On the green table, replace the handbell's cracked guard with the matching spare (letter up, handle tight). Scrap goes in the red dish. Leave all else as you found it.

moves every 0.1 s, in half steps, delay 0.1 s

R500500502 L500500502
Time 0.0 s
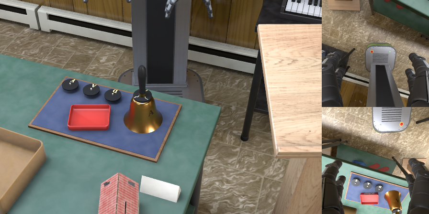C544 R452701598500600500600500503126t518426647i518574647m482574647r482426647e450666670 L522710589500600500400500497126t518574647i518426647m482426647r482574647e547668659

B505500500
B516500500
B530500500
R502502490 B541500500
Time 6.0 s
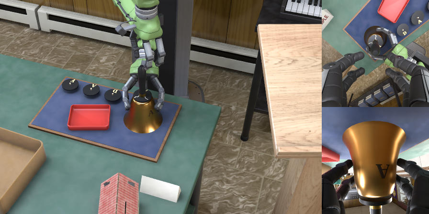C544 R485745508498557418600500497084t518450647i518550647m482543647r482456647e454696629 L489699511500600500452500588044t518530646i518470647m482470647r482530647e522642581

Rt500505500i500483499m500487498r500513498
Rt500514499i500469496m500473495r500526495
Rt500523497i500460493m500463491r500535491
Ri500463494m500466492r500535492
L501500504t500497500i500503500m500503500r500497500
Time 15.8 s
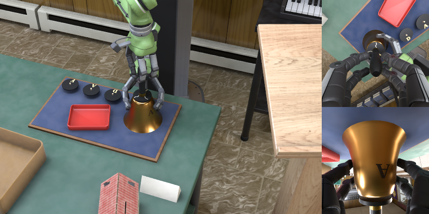C544 R485745508498558419600500497079t518452646i518547646m482540646r482459646e454696629 L485711508500600500451500587021t518518647i518481647m482482647r482518647e519647578

Lt500495500i500505500m500506500r500494500
Lt500495500i500505500m500506500r500494500
Lt500495500i500505500m500506500r500494500
Lt500495500i500505500m500506500r500494500
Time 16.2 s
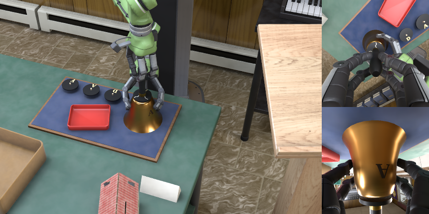C544 R485745508498558419600500497079t518452646i518547646m482540646r482459646e454696629 L485711508500600500451500587009t518512647i518487647m482489647r482511647e519648578

Lt500495500i500505500m500506500r500494500
Lt500495500i500505500
Li500505500r500496499
Lt500486493i500519491m500521489r500478489
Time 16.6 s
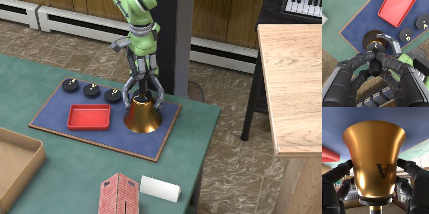C544 R485745508498558418600500497079t518452646i518547646m482540646r482459646e454696629 L485711508500600500451500587000t518507647i518492647m482493648r482507648e519648578

Lt500481490i500525486m500527484r500472484
Lt500482490r500474485
L501498502500498500500t500479488i500529482m500530480r500469480
L501498502500490500500i500528482m500530481
L501498502500476500500i500529481m500531480
L501498502500442500500r500469480
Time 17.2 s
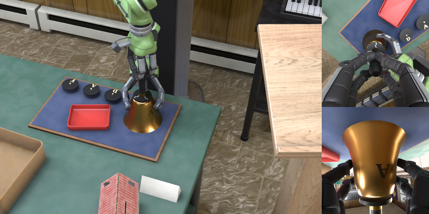C544 R485745508498558419600500497079t518452646i518547646m482540646r482459646e454696629 L485711508500600500448500586000t519504646i518494646m482495647r482505647e519648578

L501498502498408500500t499479487i500529481r500469479
L501498502498388500500t499477486i500531479m500533478r500467477
L501498502500384502500t499474483i500535475m500537473r500463473
L502498500500384502500t500470479i500540468m500542466r500458466
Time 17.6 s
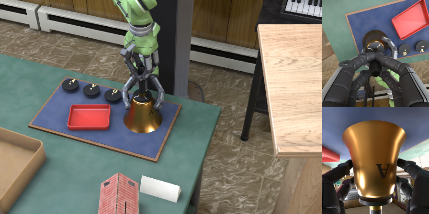C544 R485745508498558419600500497079t518452646i518547646m482540646r482459646e454696629 L485711508500600500410500544000t519504646i518494646m482495647r482505647e519650578

L502498500500384500500t500470478i500541467m500543465r500457465
L500498502500382500500t500469478i500542466m500543464r500457464
L500498502500382500500t499468477i500543464m500544462r500456462
L502498500500384500500m500545462
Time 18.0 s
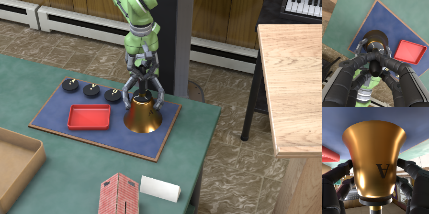C544 R485745508498558419600500497079t518452646i518547646m482540646r482459646e454696629 L485711508500600500407500464000t519503646i518494646m482495647r482504647e519654578

L502498500500384500500r500456462
L502498500500382500500
L501498502500384500500
L502498500500384500500
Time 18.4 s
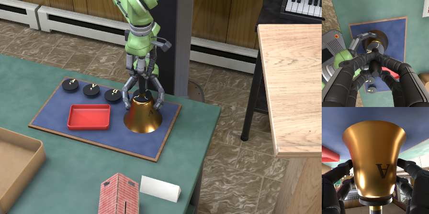C544 R485745508498558419600500497079t518452646i518547646m482540646r482459646e454696629 L485711508500600500464500407000t519503646i518494646m482495647r482504646e519656578

L502498500500382500500
L501498502500382500500
L501498502500384500500
L502498500500384500500
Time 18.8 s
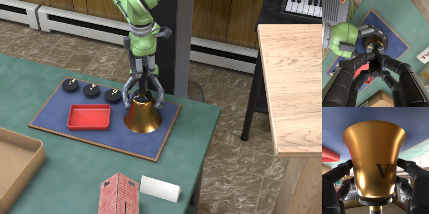C544 R485745508498558419600500497079t518452646i518547646m482540646r482459646e454696629 L485711508500600500545500411000t519503646i518494646m482495647r482504646e519658577

L502498500500384500500
L501498502500384500500
L501498502500382500500
L502498500500382500500
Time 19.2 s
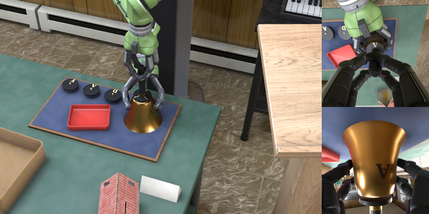C544 R485745508498558419600500497079t518452646i518547646m482540646r482459646e454696629 L485711508500600500596500472000t519503646i518494646m482495647r482504646e519659577

L502498500500382500500
L501498502500384502500
L501498502500384502500
L501498502500384500500
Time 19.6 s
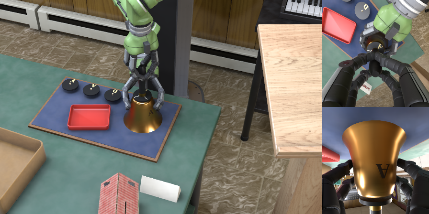C544 R485745508498558419600500497079t518452646i518547646m482540646r482459646e454696629 L485711508500600500585500553000t519503646i518495646m482495647r482504647e519660577

L501498502500384500500
L501498502500384500500
L501498502500390500500
L502498500500428500500
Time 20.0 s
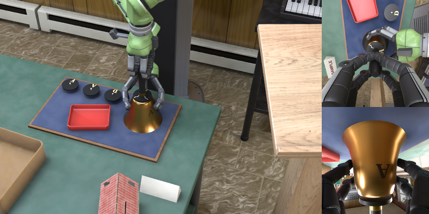C544 R485745508498558419600500497079t518452646i518547646m482540646r482459646e454696629 L485711508500600500519500598000t519503646i518495646m482495646r482504647e518661577

hold
Lt500470479i500541467m500542465r500458465
Lt500470478i500542466m500543464r500457464
Lt500469477i500543464m500544462r500456462
L501500502t499477485i500533476m500534475r500466475
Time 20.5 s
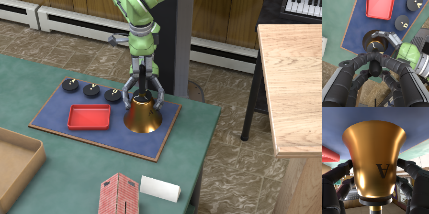C544 R485745508498558419600500497079t518452646i518547646m482540646r482459646e454696629 L485711508500600500487500599000t519504646i518495646m482496646r482504647e518661577

L501500502500504500500t499495496i500511493m500511492r500489492
L501500502500512500500t499509500i500494500m500493499r500507499
L501500502500526500500t500510501i500491501m500490500r500509500
L501498504500560500500
L501498504500592500500t500506501r500507501
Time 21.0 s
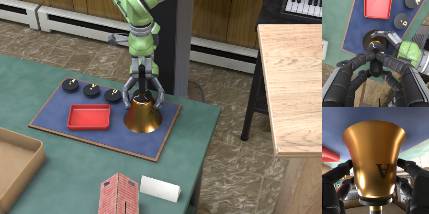C544 R485745508498558419600500497079t518452646i518547646m482540646r482459646e454696629 L485711508500600500496500600002t519510645i518491645m482491645r482509645e518661577

L501498504500612500500t500502501r500503501
L501498502500616502500t500501500
L501500502500616500500t500499500
L501498502500616500500
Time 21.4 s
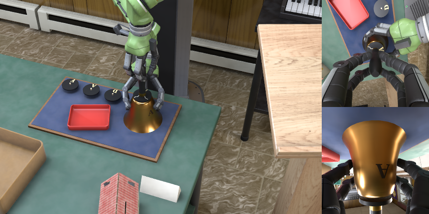C544 R485745508498558419600500497079t518452646i518547646m482540646r482459646e454696629 L485711508500600500564500577013t519515647i518486647m482486646r482515647e519661577

L501498502500616500500
L501498502500616500500
L501498502498616500500
L501498502500616500500
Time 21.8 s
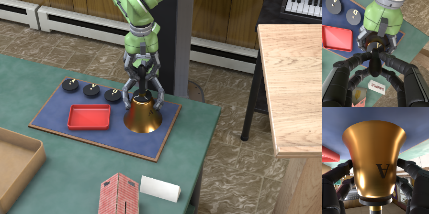C544 R485745508498558419600500497079t518452646i518547646m482540646r482459646e454696629 L485711508500600500600500505012t519514647i518486647m482486646r482515647e519660577

L501498504500616500500
L501498502500616500500
L501500502500616500500
L501498502500616500500
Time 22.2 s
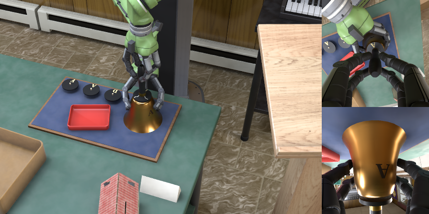C544 R485745508498558419600500497079t518452646i518547646m482540646r482459646e454696629 L485711508500600500572500430012t519514647i518486647m482486646r482515647e519659577

L501498502498618500500
L501498502498618500500
L501498502500616500500
L501498502500616500500
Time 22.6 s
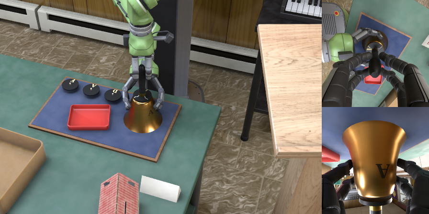C544 R485745508498558419600500497079t518452646i518547646m482540646r482459646e454696629 L485711508500600500496500400012t519514647i518486647m482486646r482515647e519657578

L501498502500616500500
L501498502500616500500
L501498502500616500500
L501500502500616500500
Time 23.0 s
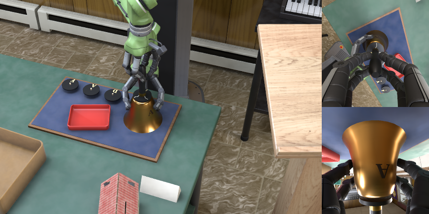C544 R485745508498558419600500497079t518452646i518547646m482540646r482459646e454696629 L485711508500600500424500435012t519514647i518486647m482486646r482515647e519654578

L501500504500616502500
L501498502500616502500
L501498502498616500500
L501498502498616500500
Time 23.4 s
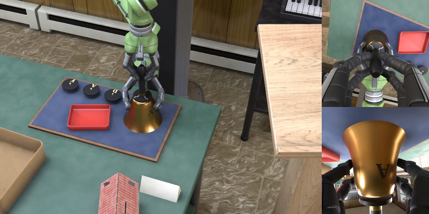C544 R485745508498558419600500497079t518452646i518547646m482540646r482459646e454696629 L485711508500600500401500512012t519514647i518486647m482486646r482515647e519652578

L501498504500616500500
L501498502500608500500
L500498502500570500500
L501498502500528500500
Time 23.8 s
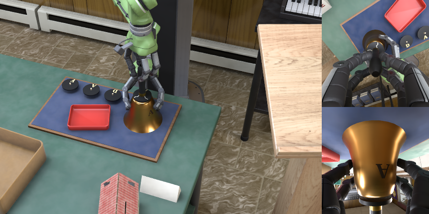C544 R485745508498558419600500497079t518452646i518547646m482540646r482459646e454696629 L485711508500600500440500580012t519514647i518486647m482486646r482515647e519649578

hold
hold
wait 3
L499498504
hold
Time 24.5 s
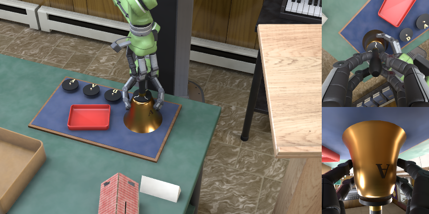C544 R485745508498558419600500497079t518452646i518547646m482540646r482459646e454696629 L485711508500600500451500587012t519514647i518486647m482486646r482515647e519648578

hold
L501498502
hold
Lt500495500i500505500m500504501r500494500
hold
L501498502t500495500i500505500m500505500r500494500
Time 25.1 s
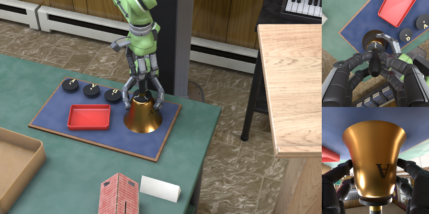C544 R485745508498558419600500497079t518452646i518547646m482540646r482459646e454696629 L485711509500600500450500587011t519513647i518486647m482486646r482514647e519648578

Lt500495500i500506500m500506500r500494500
Lt500495500i500506500m500506500r500494500
Lm500506500
Lt500489495i500516492m500515492r500484492
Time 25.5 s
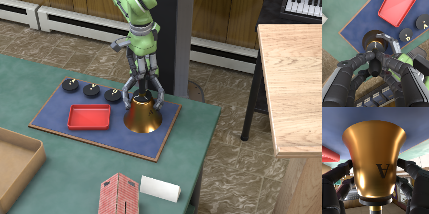C544 R485745508498558419600500497079t518452646i518547646m482540646r482459646e454696629 L485711509500600500450500587000t519507647i518492647m482492647r482507647e519648578

Lt500482490i500527485m500526485r500474485
Lt500478488i500531481m500530481r500469481
Lt499475485i500536476m500535477r500465476
L501498502500496500500
L501498502500488500500
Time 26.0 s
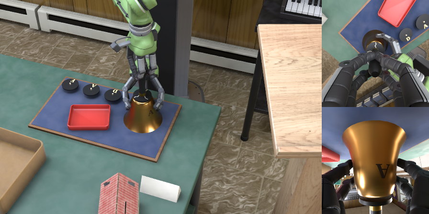C544 R485745508498558419600500497079t518452646i518547646m482540646r482459646e454696629 L485711509500600500450500587000t519504646i518494647m482495646r482504646e519648578

L501496502500460500500
L501496502500422500500i500535476m500534477
L501498502500394500500
L501498502500384500500t500475484i500537474m500536475r500464474
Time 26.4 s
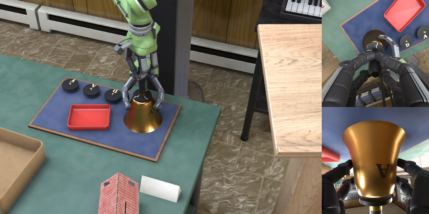C544 R485745508498558419600500497079t518452646i518547646m482540646r482459646e454696629 L485711509500600500428500569000t519504646i518494647m482495646r482504646e519649578

L503498503500382500500t500472481i500541469m500539470r500460469
L501498502500384500500t500469478i500544464m500543465r500457464
L501498504500384500500t499468477i500545462m500544463r500456462
L501498504500384500500i500544463
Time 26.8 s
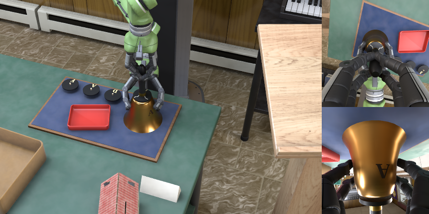C544 R485745508498558419600500497079t518452646i518547646m482540646r482459646e454696629 L485711509500600500400500494000t519503646i518494647m482495646r482504646e519653578

L501498502500384500500t499469477m500543464r500457463
L501498502500384500500
L501498502500384500500t500468477i500545462m500544463r500456462
L501498502500382500500
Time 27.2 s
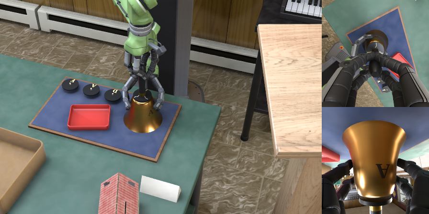C544 R485745508498558419600500497079t518452646i518547646m482540646r482459646e454696629 L485711509500600500437500422000t519503646i518494646m482495646r482504646e519656578

L501498502500384500500
L501498502500384500500
L501498502500382500500
L501498502500382500500
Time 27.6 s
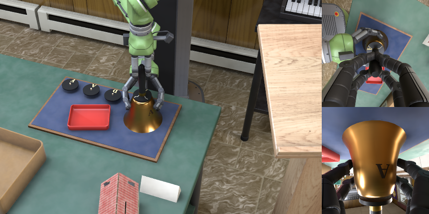C544 R485745508498558419600500497079t518452646i518547646m482540646r482459646e454696629 L485711509500600500515500401000t519503646i518494646m482495646r482504646e519658578

L501498502500384500500
L501498502500384500500
L501498502500384500500
L501498502500382500500
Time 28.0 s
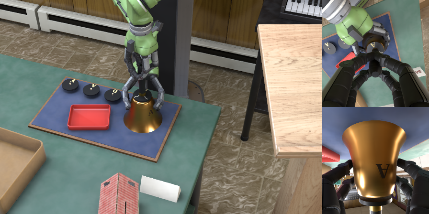C544 R485745508498558419600500497079t518452646i518547646m482540646r482459646e454696629 L485711509500600500583500444000t519503646i518494647m482495646r482504646e519659578

L501498502500382500500
L501498502500384502500
L501498502500384502500
L501498502500384500500
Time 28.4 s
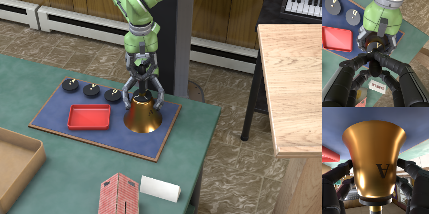C544 R485745508498558419600500497079t518452646i518547646m482540646r482459646e454696629 L485711509500600500597500524000t519503646i518494646m482495646r482504646e519661577

L501498502500382500500
L501498502500382500500
L501498502500382502500
L501498502500384502500
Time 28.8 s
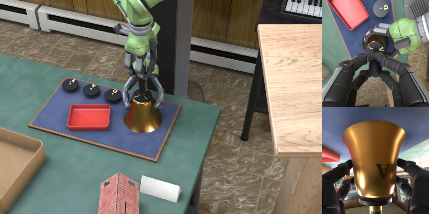C544 R485745508498558419600500497079t518452646i518547646m482540646r482459646e454696629 L485711509500600500548500588000t519503646i518494647m482495646r482504646e518661577

L501498502500408500500
L501498502500452500500
Lt499471479i500543466m500542467r500458466
Lt499476484i500536474m500535475r500465474
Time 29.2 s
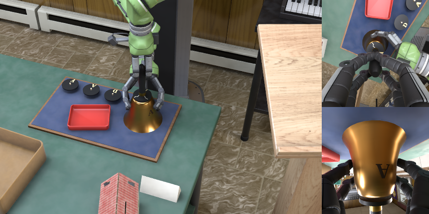C544 R485745508498558419600500497079t518452646i518547646m482540646r482459646e454696629 L485711509500600500487500599000t519503646i518494647m482495646r482504646e518662577

L501498502500500500500t499477486i500535476m500534477r500466476
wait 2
L501498502500502500500t499479487i500532479m500531480r500469479
L501498502500506500500t499491494i500517490m500516490r500484490
L501498502500512500500t500505499i500499498m500498498r500503498
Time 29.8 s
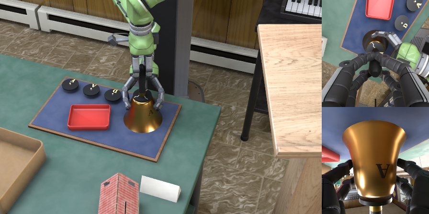C544 R485745508498558419600500497079t518452646i518547646m482540646r482459646e454696629 L485711509500600500488500599000t519504646i518494647m482495646r482504646e519662577

L501498502500524500500t500510501i500492500m500491500r500510500
L501498502500560500500
L501498502500594500500i500492501
L501500502500612500500i500496501
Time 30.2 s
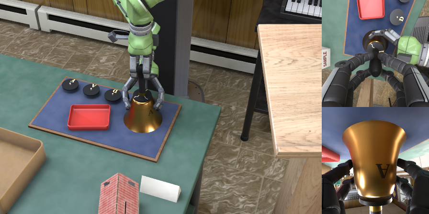C544 R485745508498558419600500497079t518452646i518547646m482540646r482459646e454696629 L485711509500600500518500598009t519513647i518488646m482487646r482512646e518661577

L501498502500616500500
L501498502500616500500
L501498502500616500500
L501498502500616500500
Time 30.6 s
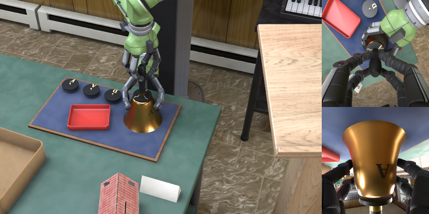C544 R485745508498558419600500497079t518452646i518547646m482540646r482459646e454696629 L485711509500600500584500554013t519514647i518485647m482486646r482514646e519661577

L501500502500618500500
L501500502500616500500
L501500502500616500500
L501498502500616500500
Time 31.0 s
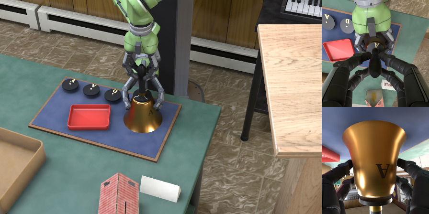C544 R485745508498558419600500497079t518452646i518547646m482540646r482459646e454696629 L485711509500600500597500475013t519514647i518485647m482486646r482514646e519660577

L501498502500616500500
L501498504500616500500
L501498502498616500500
L501498502498616500500
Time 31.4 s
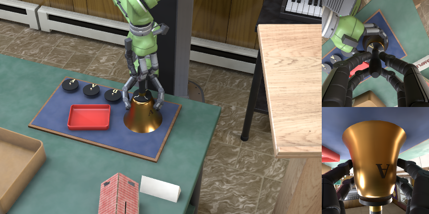C544 R485745508498558419600500497079t518452646i518547646m482540646r482459646e454696629 L485711509500600500547500412013t519514647i518485647m482486646r482514646e519658577

L501498502500616500500
L501498502500616500500
L501498502500616500500
L501500502500616500500
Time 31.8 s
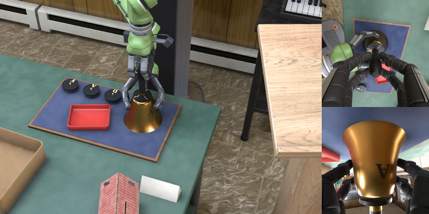C544 R485745508498558419600500497079t518452646i518547646m482540646r482459646e454696629 L485711509500600500466500406013t519514647i518485647m482486646r482514646e519657578

L500498502500616500500
L501498502500616500500
L501498502500616500500
L501500502500616500500
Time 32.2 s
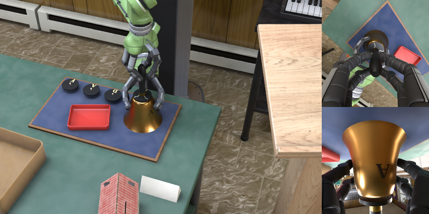C544 R485745508498558419600500497079t518452646i518547646m482540646r482459646e454696629 L485711509500600500408500461013t519514647i518485647m482486646r482514646e519654578

L501498502500616500500
L501498502500616502500
L501498502500618502500
L501500502500616500500
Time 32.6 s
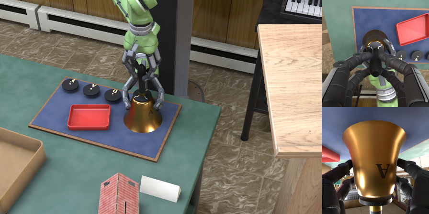C544 R485745508498558419600500497079t518452646i518547646m482540646r482459646e454696629 L485711509500600500409500542013t519514647i518485647m482486646r482514646e519651578

L501498502498608500500
L500498502500570500500
L501498502500530500500
hold
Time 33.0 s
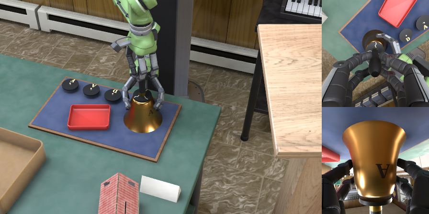C544 R485745508498558419600500497079t518452646i518547646m482540646r482459646e454696629 L485711509500600500450500587013t519514647i518485647m482486646r482514646e519649578

hold
Lt500496499i500504499m500502500r500497500
Lt500494499i500506499m500504500r500495500
Lt500495500
Lt500496500i500505500m500504500r500495500
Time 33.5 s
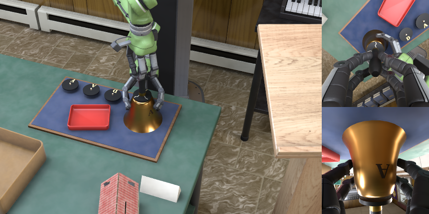C544 R485745508498558419600500497079t518452646i518547646m482540646r482459646e454696629 L485711509500600500451500587007t519511646i518488647m482487646r482512647e519648578

Lt500496500i500504500m500504500r500495500
Lt500495500i500505500m500504500r500495500
Li500505500m500505500r500496500
Lt500499500i500502500m500502500r500499500
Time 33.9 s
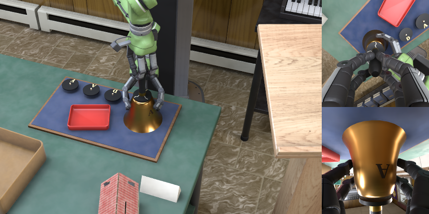C544 R485745508498558419600500497079t518452646i518547646m482540646r482459646e454696629 L485711509500600500451500587000t519507647i518492647m482492647r482507647e519648578

Lt499486493i500521490m500519491r500480490
L501500502t499474484i500536476m500534477r500464476
L501500502500498500500i500536475m500534477r500464475
L501498502500490500500r500466476
L501498502500476500500
